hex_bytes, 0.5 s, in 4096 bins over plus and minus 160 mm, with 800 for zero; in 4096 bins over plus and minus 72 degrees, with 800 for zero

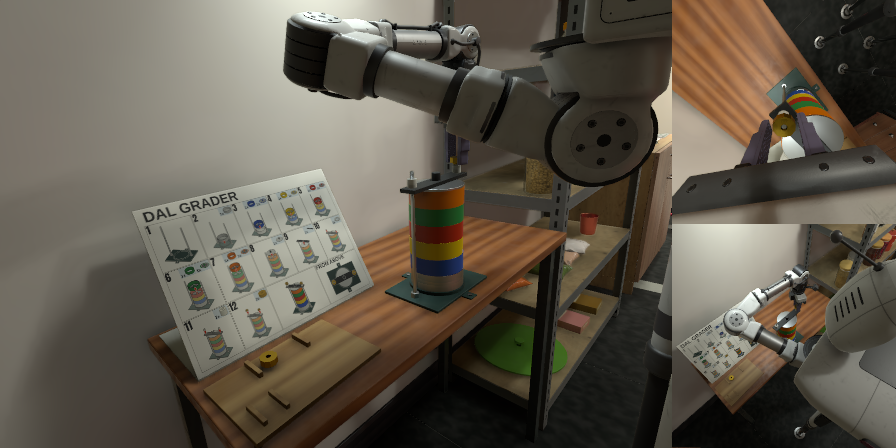R 250 132 820, -1 100 0, 25 0 -97, 36. Base. Camera 407, -3 30 95, 100 9 0

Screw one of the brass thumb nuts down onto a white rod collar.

7FD8017FE8027FC7C8FFC800800800
